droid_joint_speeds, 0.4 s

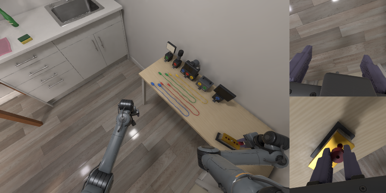R joints 16 3 101 97 -66 -108 -129, 131 -622 107, 0 -1 -100, -100 -6 0, 23. L joints 12 -6 -29 82 11 -96 18, 462 36 85, 0 0 -100, 0 -100 0, 94. Torso joints 627. Base. Camera 220 -13 879, 42 -9 -90, -22 -98 0

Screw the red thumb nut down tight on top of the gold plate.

[0.02, -0.16, -0.10, 0.13, 0.01, -0.01, -0.65, 1.00, 0.00, 0.00, 0.00, 0.00, 0.00, 0.00, 0.00, 0.00, 0.000, 0.000, 0.000, 0.000]
